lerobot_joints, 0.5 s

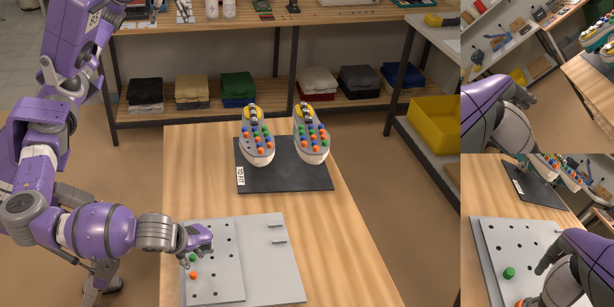R joints 112 90 -73 78 122 -71 -58, 465 -508 69, 3 2 -100, 75 67 4, 22, tips 15 21 124, 15 73 125, 7 44 74, -10 40 66. L joints 160 70 -67 104 95 -111 35, 421 330 358, 0 0 -100, -100 0 0, 96, tips 15 12 123, 21 -106 124, 4 -106 125, -13 -107 122. Torso joints 295. Base. Camera 494 -1205 911, 7 79 -60, 100 -10 -1
{"right_j1.pos": 111.6, "right_j2.pos": 90.0, "right_j3.pos": -73.2, "right_j4.pos": 78.0, "right_j5.pos": 121.7, "right_j6.pos": -71.1, "right_j7.pos": -58.3, "right_grip.pos": 23, "right_thumb_x.pos": 14.8, "right_thumb_y.pos": 21.0, "right_thumb_z.pos": 124.4, "right_index_x.pos": 15.0, "right_index_y.pos": 72.6, "right_index_z.pos": 125.5, "right_middle_x.pos": 6.6, "right_middle_y.pos": 43.7, "right_middle_z.pos": 73.5, "right_ring_x.pos": -9.9, "right_ring_y.pos": 40.0, "right_ring_z.pos": 66.2, "left_j1.pos": 159.7, "left_j2.pos": 69.7, "left_j3.pos": -66.8, "left_j4.pos": 104.0, "left_j5.pos": 94.7, "left_j6.pos": -110.8, "left_j7.pos": 35.1, "left_grip.pos": 100, "left_thumb_x.pos": 15.1, "left_thumb_y.pos": 12.0, "left_thumb_z.pos": 123.1, "left_index_x.pos": 21.1, "left_index_y.pos": -105.7, "left_index_z.pos": 124.2, "left_middle_x.pos": 4.0, "left_middle_y.pos": -106.2, "left_middle_z.pos": 125.3, "left_ring_x.pos": -12.5, "left_ring_y.pos": -106.9, "left_ring_z.pos": 121.5, "t1.pos": 294.7, "forward.pos": 0.0, "left.pos": 0.0, "turn_left.pos": 0.0}

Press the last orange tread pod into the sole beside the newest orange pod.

{"right_j1.pos": 109.8, "right_j2.pos": 90.3, "right_j3.pos": -74.2, "right_j4.pos": 75.3, "right_j5.pos": 123.6, "right_j6.pos": -70.6, "right_j7.pos": -62.5, "right_grip.pos": 22, "right_thumb_x.pos": 14.8, "right_thumb_y.pos": 22.4, "right_thumb_z.pos": 124.4, "right_index_x.pos": 15.0, "right_index_y.pos": 71.1, "right_index_z.pos": 125.4, "right_middle_x.pos": 6.6, "right_middle_y.pos": 43.7, "right_middle_z.pos": 73.7, "right_ring_x.pos": -10.0, "right_ring_y.pos": 40.8, "right_ring_z.pos": 65.8, "left_j1.pos": 159.7, "left_j2.pos": 69.6, "left_j3.pos": -66.8, "left_j4.pos": 104.0, "left_j5.pos": 94.7, "left_j6.pos": -110.8, "left_j7.pos": 35.1, "left_grip.pos": 100, "left_thumb_x.pos": 15.1, "left_thumb_y.pos": 12.0, "left_thumb_z.pos": 123.1, "left_index_x.pos": 21.1, "left_index_y.pos": -105.7, "left_index_z.pos": 124.2, "left_middle_x.pos": 4.0, "left_middle_y.pos": -106.2, "left_middle_z.pos": 125.3, "left_ring_x.pos": -12.5, "left_ring_y.pos": -106.9, "left_ring_z.pos": 121.5, "t1.pos": 294.7, "forward.pos": 0.0, "left.pos": 0.1, "turn_left.pos": 0.0}
